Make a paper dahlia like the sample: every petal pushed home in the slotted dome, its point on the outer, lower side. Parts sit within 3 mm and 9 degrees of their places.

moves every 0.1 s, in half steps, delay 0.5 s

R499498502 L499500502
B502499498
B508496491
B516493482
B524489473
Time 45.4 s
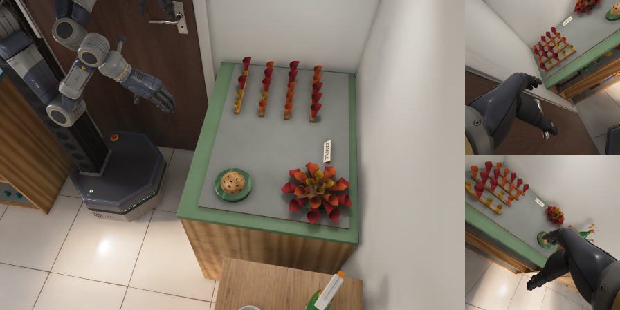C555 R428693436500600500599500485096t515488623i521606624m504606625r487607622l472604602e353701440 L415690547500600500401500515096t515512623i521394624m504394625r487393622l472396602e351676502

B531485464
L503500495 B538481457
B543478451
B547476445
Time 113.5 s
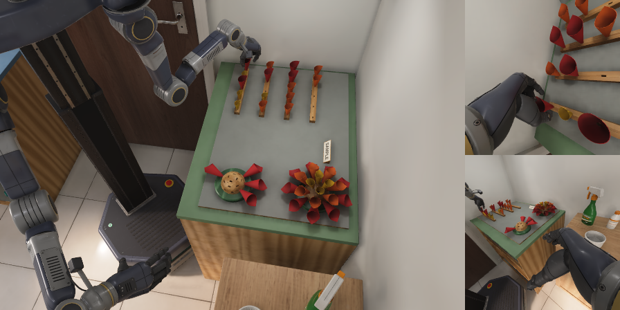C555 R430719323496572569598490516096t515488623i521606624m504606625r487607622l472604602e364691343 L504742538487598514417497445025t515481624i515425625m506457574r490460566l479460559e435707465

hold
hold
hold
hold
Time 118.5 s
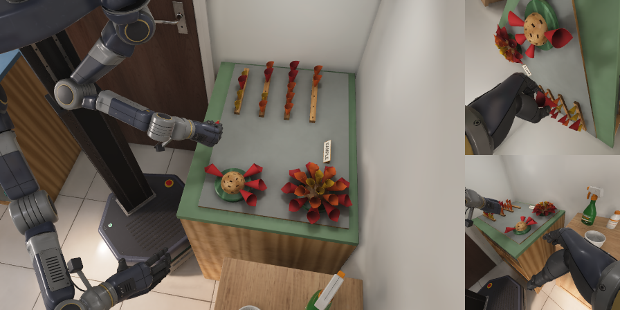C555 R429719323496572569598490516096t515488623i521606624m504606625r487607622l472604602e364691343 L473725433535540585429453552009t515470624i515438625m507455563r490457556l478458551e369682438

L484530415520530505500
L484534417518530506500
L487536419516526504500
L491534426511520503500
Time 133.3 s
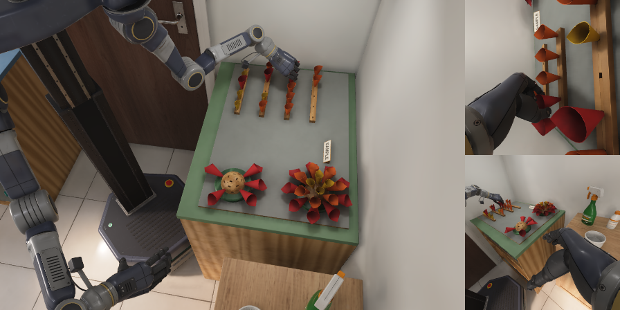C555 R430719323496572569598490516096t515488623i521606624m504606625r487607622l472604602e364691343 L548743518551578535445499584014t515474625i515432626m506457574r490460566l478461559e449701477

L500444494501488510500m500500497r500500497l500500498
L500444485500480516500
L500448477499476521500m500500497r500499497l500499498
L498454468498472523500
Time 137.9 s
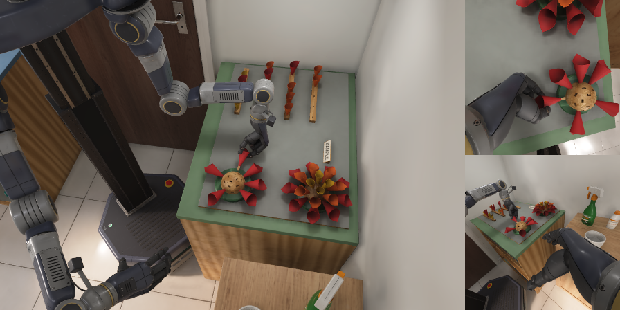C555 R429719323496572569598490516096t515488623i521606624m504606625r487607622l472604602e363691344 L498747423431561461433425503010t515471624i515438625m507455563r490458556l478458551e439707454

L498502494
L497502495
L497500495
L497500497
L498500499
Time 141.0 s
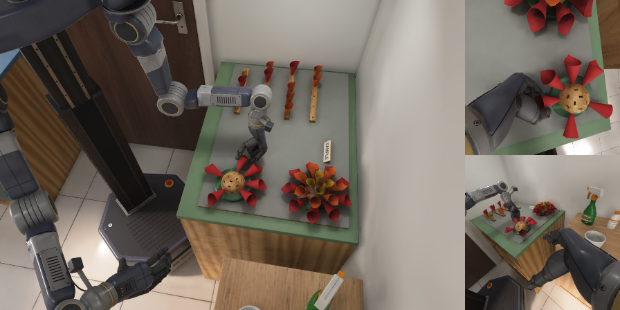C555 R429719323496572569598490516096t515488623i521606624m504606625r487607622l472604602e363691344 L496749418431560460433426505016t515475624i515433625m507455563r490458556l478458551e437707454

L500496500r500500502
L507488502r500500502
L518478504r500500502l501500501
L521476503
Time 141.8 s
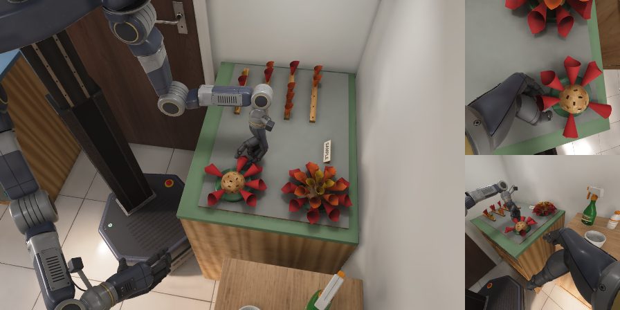C555 R429719323496572569598490516096t515488623i521606624m504606625r487607622l472604602e363691344 L498747418431560460433426505026t515482625i515425626m507457574r490459565l479460559e439707454

L513486526508518483500
L515484535511522479500
L520484544512524476500
L523484556512526476500
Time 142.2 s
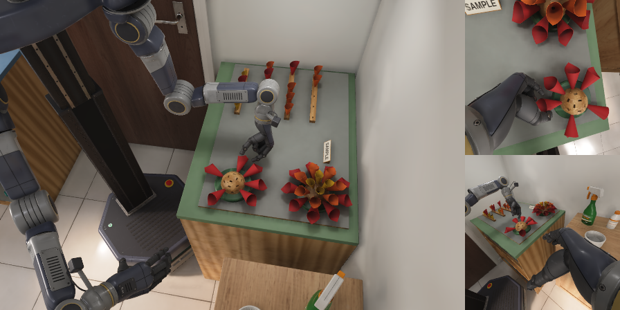C555 R430719323496572569598490516096t515488623i521606624m504606625r487607622l472604602e363691344 L502743419431562462432427505026t515482625i515425626m507457574r490460566l479460559e443706454

L525482564512528474500
L527480571512526474500
L527480580512526474500
L531482585512526474500
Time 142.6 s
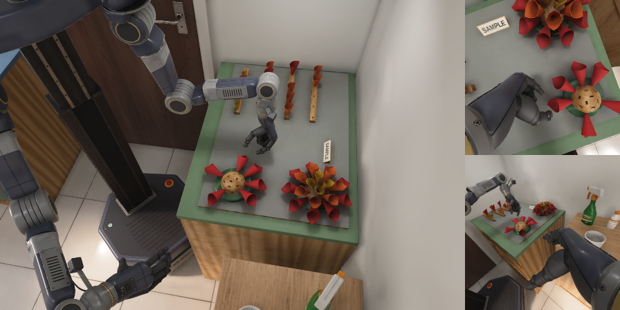C555 R429719323496572569598490516096t515488623i521606624m504606625r487607622l472604602e363691344 L506740426437574476423437511026t515482625i515425626m507457574r490460566l479460559e444706455

L532484589512526476500
L533486593512526476500
L534488597512526474500
L532490597512528474500
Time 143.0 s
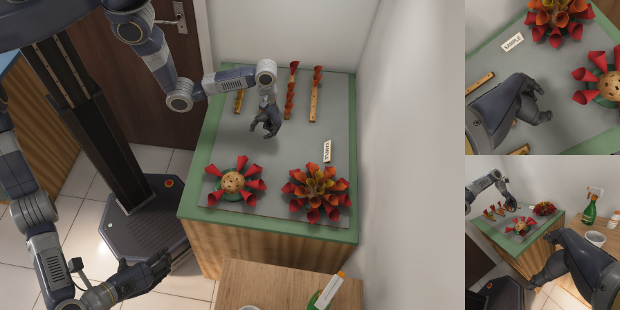C555 R429719323496572569598490516096t515488623i521606624m504606625r487607622l472604602e363691344 L513737441449586496415451522026t515482625i515425626m507457574r490460566l479460559e444706457

L532492597512528474500
L530494598512526474500
L529498594512526474500
L528502592512526474500
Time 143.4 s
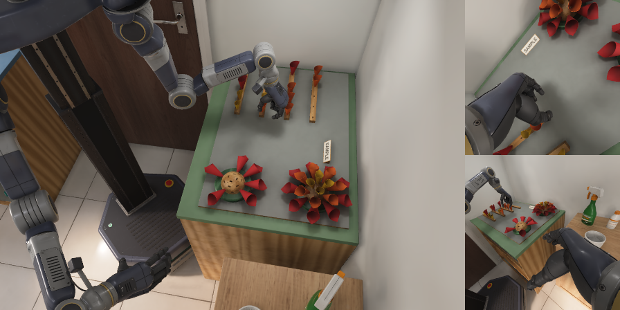C555 R430719323496572569598490516096t515488623i521606624m504606625r487607622l472604602e363691344 L522734465470594514413467537026t515482625i515425626m507457574r490460566l479460559e445706461

L526504590512528474500
L525504587512528474500
L523508581511526472500
L520510575511526472500
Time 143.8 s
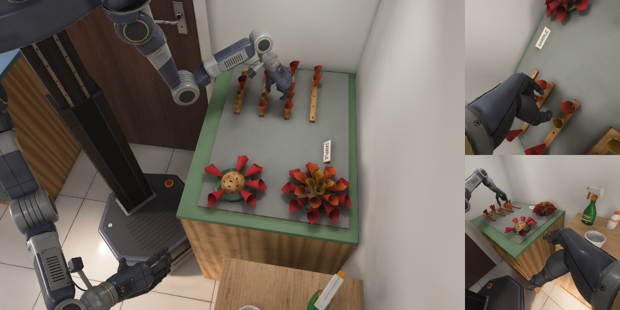C555 R430719323496572569598490516096t515488623i521606624m504606625r487607622l472604602e363691344 L529733484490596525416478550026t515482625i515425626m507457574r490460566l479460559e446705464

L516512570512526474500e502492531
L515512564512524476500
L513514557510522477500
L513512548509520479500
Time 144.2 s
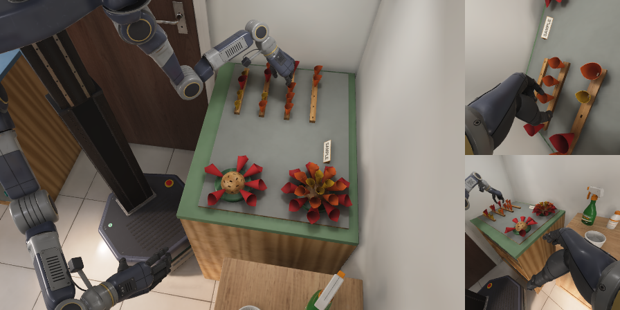C555 R430719323496572569598490516096t515488623i521606624m504606625r487607622l472604602e364691343 L537734506518593534426490566026t515482625i515425626m507457574r490460566l479460559e449703470

L511512541508516483500
L510510530505510488500
L510512524502506493500
L514514521501504498500
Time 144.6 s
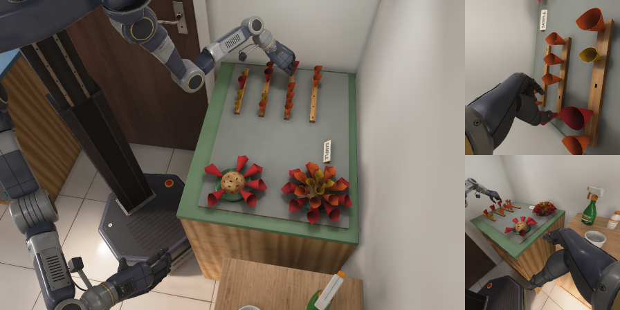C555 R430719323496572569598490516096t515488623i521606624m504606625r487607622l472604602e364691343 L541737519538585536436496577026t515482625i515425626m507457574r490460566l479460559e449702475

L519514516
L518512512
L513510509
L508504506
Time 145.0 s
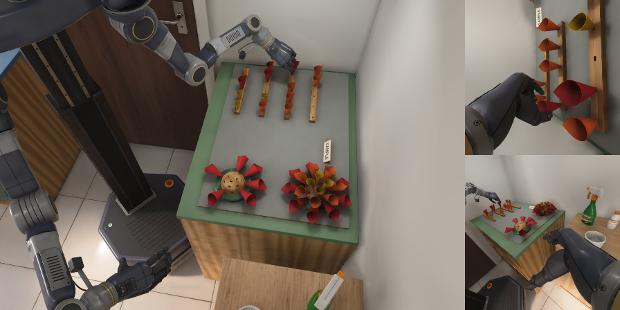C555 R430719323496572569598490516096t515488623i521606624m504606625r487607622l472604602e364691343 L545740528551579535445499583026t515482625i515425626m507457574r490460566l479460559e453698481

L503502503
hold
hold
hold
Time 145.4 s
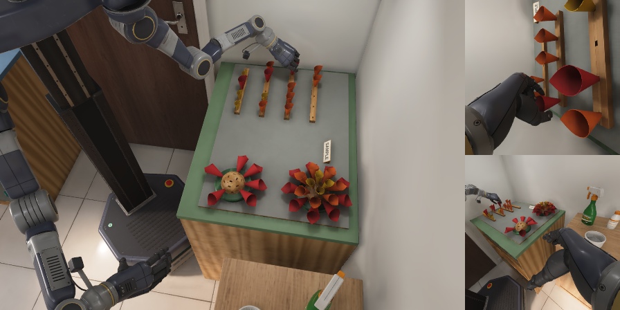C555 R430719323496572569598490516096t515488623i521606624m504606625r487607622l472604602e364691343 L549743531551579535446498584026t515482625i515425626m507457574r490460566l479460559e457695485

hold
hold
hold
hold
L496494499t500490500i500509500
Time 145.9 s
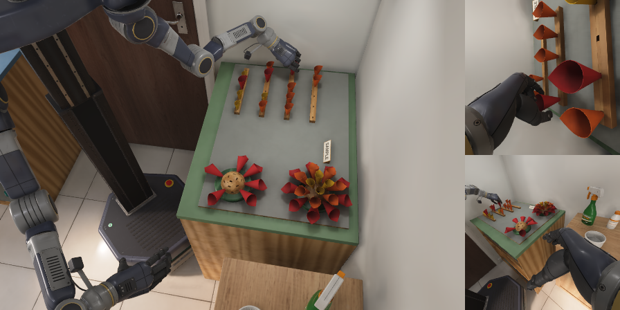C555 R430719323496572569598490516096t515488623i521606624m504606625r487607622l472604602e364691343 L550744531551579535445498584026t515482625i515425626m507457574r490460566l479460559e458694485

Lt500486500i500512500
L498496501i500512500
Lt500496499i500504499
Lt501493497i501508497m500500497r500499498l500500498
L498496501t501491497i502509497r500500497
L498484501t501488497i501511497m500500497l500500497
L498472499i501510498m500500497r500500497
L496468499500498500500m500500497r500500497l501500498
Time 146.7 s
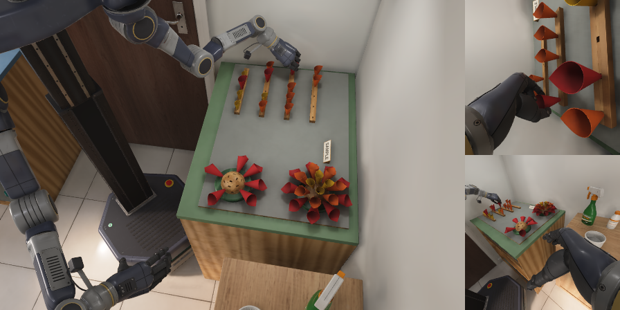C555 R430719323496572569598490516096t515488623i521606624m504606625r487607622l472604602e364691343 L550743531551579535445498584014t515474626i515432627m507457574r490460566l479460559e458694485

L495470497499496502500m500500497l501499498
L496472493493492506500m500500497r499500497l500499498
L495472489490486509500
L492472484489478513500m500500497r500499497l500500498
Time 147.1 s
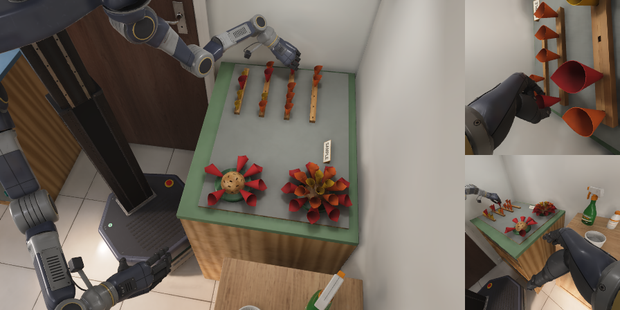C555 R430719323496572569598490516096t515488623i521606624m504606625r487607622l472604602e364691343 L550742531551579535445498584013t515473624i515433625m507456571r491460563l479460557e458694485

L488470478486474516500
L485472475484474517500t501491498m500500497r500499498l500499498
L485474475482472517500
L483478474482472517500
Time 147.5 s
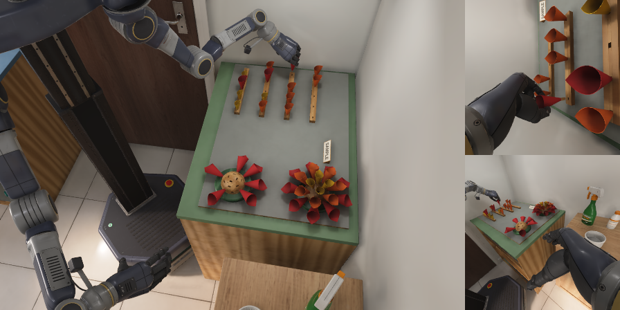C555 R430719323496572569598490516096t515488623i521606624m504606625r487607622l472604602e364691343 L550736530548580535443499582011t515472624i515434625m507456568r490460560l479460554e457695484

L480478472484472517500m500499499r500498499
L477480467484472519500
L474482463482470519500
L471484460482470517500
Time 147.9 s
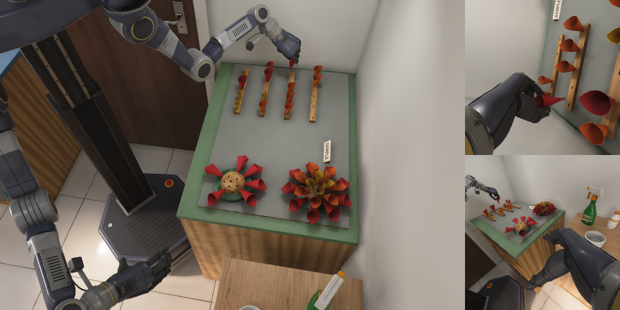C555 R430719323496572569598490516096t515488623i521606624m504606625r487607622l472604602e364691343 L547730526533589533429500570010t515471624i515435625m507456564r490459557l479459552e457696481

L468486459484472517500
L465490453484472519500
L463492452482472519500
L460496449482472519500i502509498
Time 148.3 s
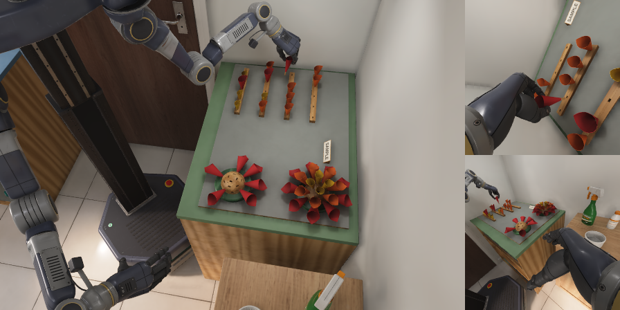C555 R430719323496572569598490516096t515488623i521606624m504606625r487607622l472604602e364691343 L542726519514596526416497554010t515471624i515435625m507455563r490458556l478458551e457697478

L457498445484472519500
L452502442484470519500
L451504439484470517500
L450508435484472517500
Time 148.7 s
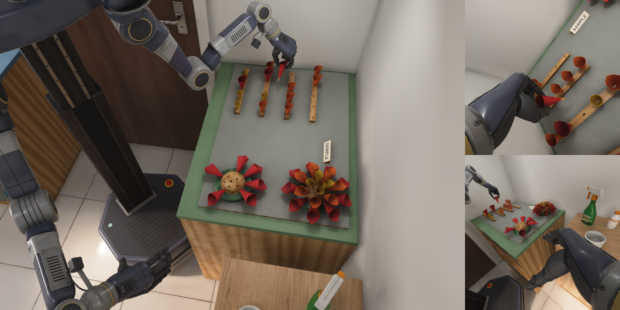C555 R430719323496572569598490516096t515488623i521606624m504606625r487607622l472604602e364691343 L535724509496599515407491535010t515470624i515436625m507455563r490457556l478458551e456699474

L447512433482472519500
L445516432482472519500
L442518430484472519500
L441520426484470519500
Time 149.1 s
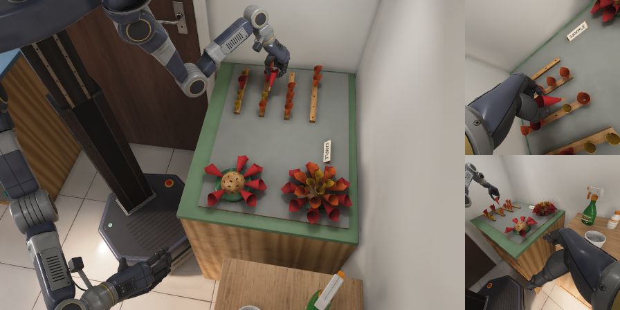C555 R430719323496572569598490516096t515488623i521606624m504606625r487607622l472604602e364691343 L524724495479598497403480513009t515470624i516437625m507455563r490457556l478458551e450703467

L443524426484470519500
L443526426484472517500
L443528426484472517500
L443530426484470519500
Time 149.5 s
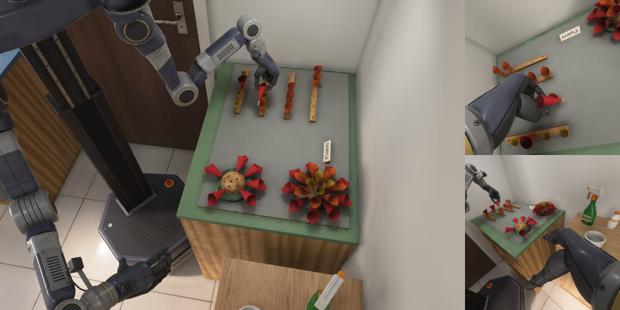C555 R430719323496572569598490516096t515488623i521606624m504606625r487607622l472604602e364691343 L514726481470593481405469497009t515470624i516437625m507455563r490457556l478458551e443706462

L446530427484470519500
L451530430484470517500
L454530434486470516500
L459528438486470516500
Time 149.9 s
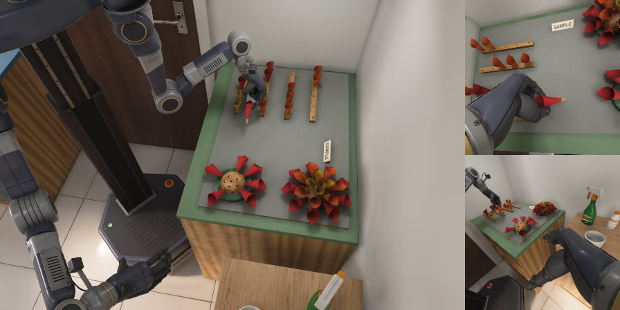C555 R429719323496572569598490516096t515488623i521606624m504606625r487607622l472604602e364691343 L501731463464586463413455481009t515470624i516437625m507455563r490457556l478458551e430708457

L462526444485472514500t502491498i500507498
L468524450487476514500
L474520457488480511500e470492496
L481516466492484508500e478494493
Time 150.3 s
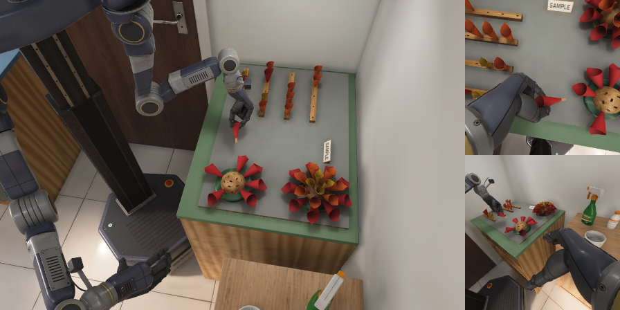C555 R429719323496572569598490516096t515488623i521606624m504606625r487607622l472604602e364691343 L490738446463575445425441469009t515470624i516437625m507455563r490457556l478458551e415708456

L485512473495488505500
L492508479497492503500
L498506486
L502504491
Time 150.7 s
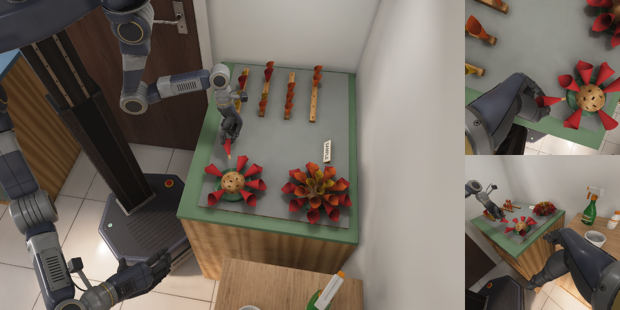C555 R429719323496572569598490516096t515488623i521606624m504606625r487607622l472604602e364691343 L482744433468565431440430462009t516470624i515437625m507455563r490457556l478458551e404706456

L503502495
hold
hold
hold
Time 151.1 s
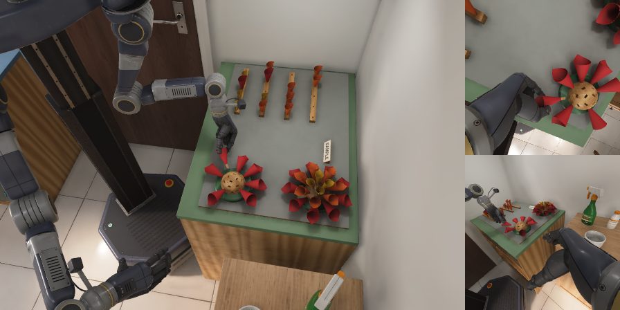C555 R429719323496572569598490516096t515488623i521606624m504606625r487607622l472604602e364691343 L479746426472560425447425460009t516470624i515437625m507455563r490457556l478458551e400705455

hold
hold
hold
hold
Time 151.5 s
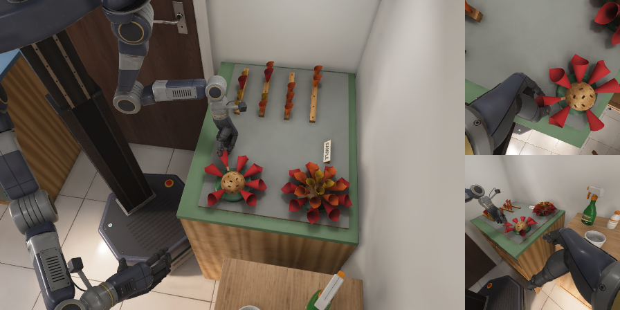C555 R429719323496572569598490516096t515488623i521606624m504606625r487607622l472604602e364691343 L479747424472560425447425460009t516470624i515437625m507455563r490457556l478458551e400705456

L501500502t500492498i501508498
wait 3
L502500501498502501500
L506502498498504501500
L505502497
L503502495
hold
